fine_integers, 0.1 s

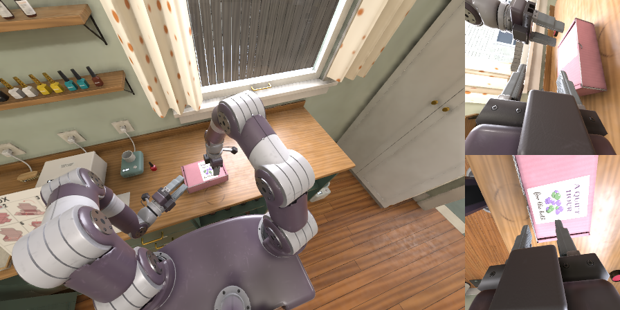R 431 -64 120, -1 9 -100, 100 5 0, 46. L 378 91 160, 59 -80 -8, -9 3 -100, 60. Base. Camera 12 -20 813, 55 -18 -81, -31 -95 0
43103,-6374,11969,-21190,-22292,-891,4613,37796,9108,16000,-7009,19405,-18202,5952,0,0,0

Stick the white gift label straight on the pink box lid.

43600,-10038,13789,-21107,-22208,-918,5980,37793,9062,16002,-7002,19411,-18181,5952,-9,4,2
